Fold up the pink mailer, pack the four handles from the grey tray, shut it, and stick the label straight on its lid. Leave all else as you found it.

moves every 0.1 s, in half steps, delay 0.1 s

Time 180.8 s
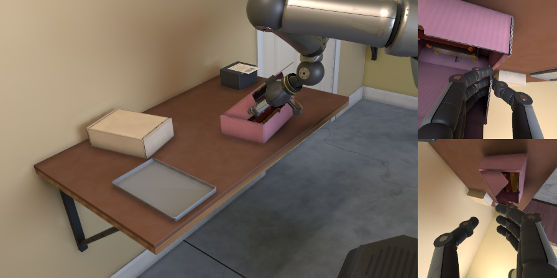C530 R573612599418553478550548428032t500474645i523523646m500524646r477524646e704563636 L525645548433562541454510412000t500511644i523501642m500496645r477494646e531553480

R475512422528480511500
R472518415529482514500e420482517 Li500507496m500517490r500510496
R471522413527482513500
R469524421525486509500
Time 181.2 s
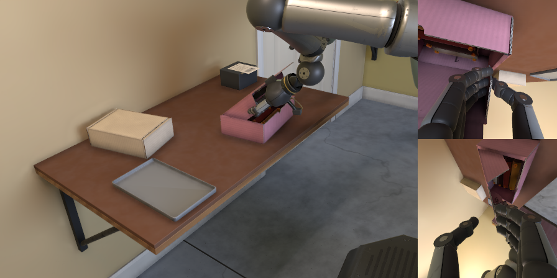C530 R567614581417550476555567451032t500474645i523523646m500524646r477524646e691560640 L525645548433562541454510412000t500511644i523501642m500496644r477494646e531553480

R468524434521490507500
R464522450515492506500
R460522464509494505500
R461522476
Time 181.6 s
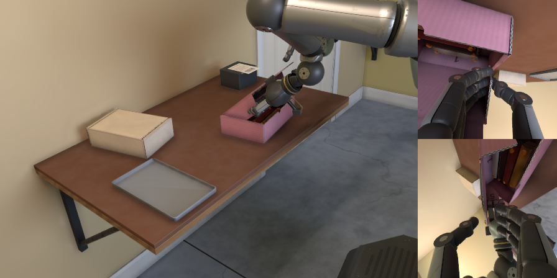C530 R559620568417550476555576465032t500474645i523524646m500524646r477524646e670560641 L525645548433562541454510412000t500511644i523501642m500496644r477494646e531553480

R461522483
R467518489
R477514492
R487506495
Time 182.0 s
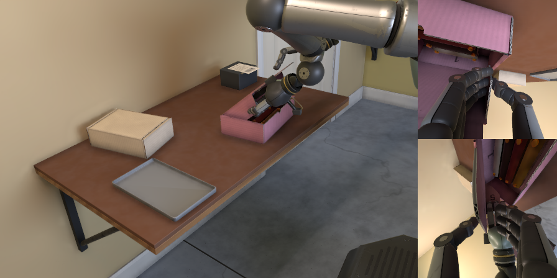C530 R551625565416549476555577466032t500474645i523524646m500524646r477524646e659562640 L525645548433562541454510412000t500511644i523501642m500496644r477494646e531553480

hold
R502498497
hold
hold
